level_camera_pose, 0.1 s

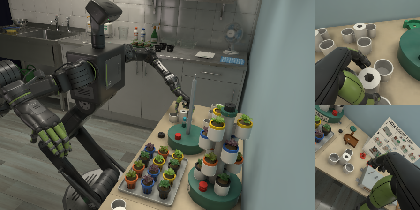R -283 418 565, 0 100 -2, 95 0 -33, 96, tips 15 -12 123, 21 106 124, 4 106 125, -13 107 122, -28 104 102. L 195 666 1280, -8 84 -53, -99 1 15, 62, tips 15 -8 124, 23 -85 126, 7 -86 125, -10 -40 66, -21 -39 60. Base. Camera 734, 2 44 90, 100 -6 0
R429604391500600498595500467096t500500500i500500500m500500500r500500500l500500500 L549666570492584447401501515062t500500500i500500500m500500500r500500500l500500500 B500500500

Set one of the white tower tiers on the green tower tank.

R429605391 L549666570492584447401501515055t500494500i500504500m500505500
